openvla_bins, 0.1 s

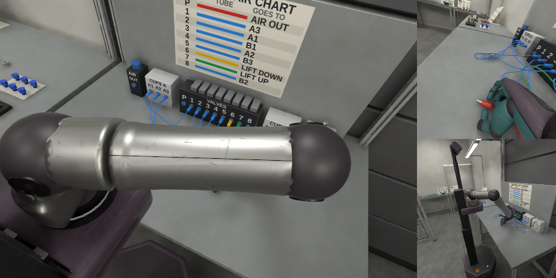R -9 152 803, -35 78 51, -67 -60 45, 13, tips 18 27 105, 17 67 107, 7 43 74, -10 40 66, -22 40 59. Base. Camera 1584, 7 -65 -76

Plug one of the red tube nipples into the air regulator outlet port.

128 128 128 128 128 128 20 128 130 128 128 126 128 128 128 128 128 128 128 128 128 128 128 128 128
